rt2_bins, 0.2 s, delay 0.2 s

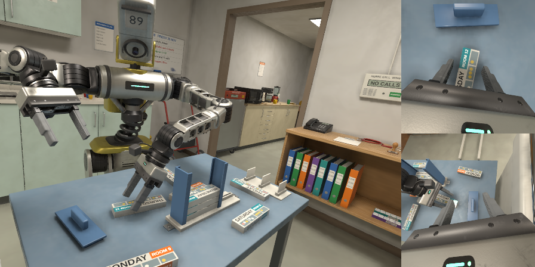R 430 -279 1067, 62 33 -72, 47 -88 0, 66. L 437 -130 877, -2 -50 -87, -100 4 0, 66. Base. Camera 989 -334 1232, -77 59 -24, 57 81 13

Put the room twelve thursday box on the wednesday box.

0 128 128 128 128 128 128 102 128 127 125 128 128 128 102 128 128 128
